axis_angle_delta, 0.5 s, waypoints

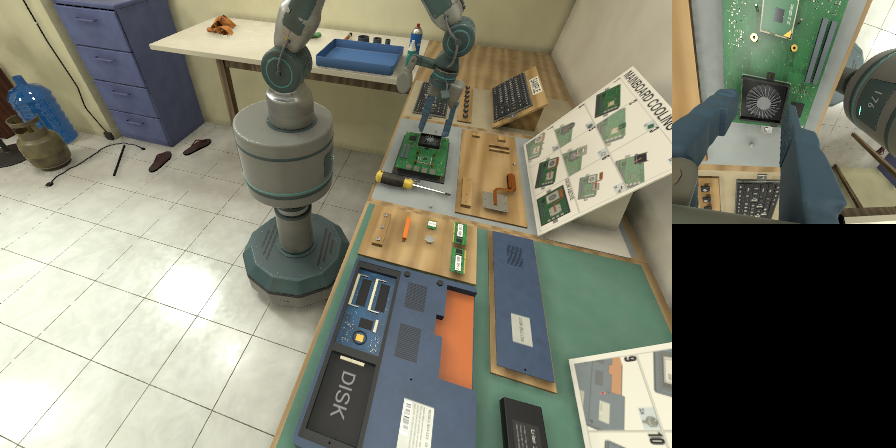R 465 -56 891, -12 4 -99, -96 24 12, 55. Base. Camera 321 -961 1360, -9 69 -72, 99 15 2

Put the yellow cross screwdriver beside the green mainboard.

position: -1.8 -1.4 1.7; rotation: 0.08 0.09 -0.99 52.5; gripper: 6.0
base: 0.0 0.0 0.0
